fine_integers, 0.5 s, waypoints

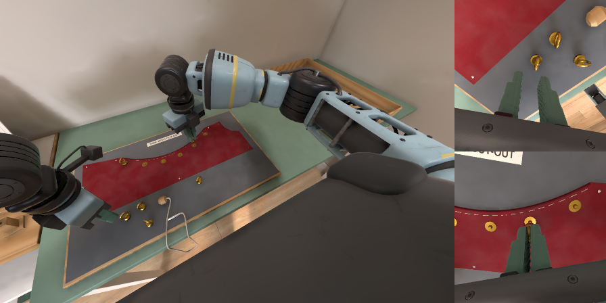R 573 -89 60, -1 0 -100, 37 -93 0, 4. L 421 170 77, 0 -1 -100, -81 -58 0, 21. Base. Camera 208 -34 447, 53 -28 -80, -46 -89 0
57321,-8870,6025,30835,5979,-191,373,42099,17043,7745,27929,-14302,117,2076,0,0,0

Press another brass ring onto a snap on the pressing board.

57358,-8878,3306,30836,5993,-173,48,42112,15565,7545,27946,-14314,130,2076,-1,16,1
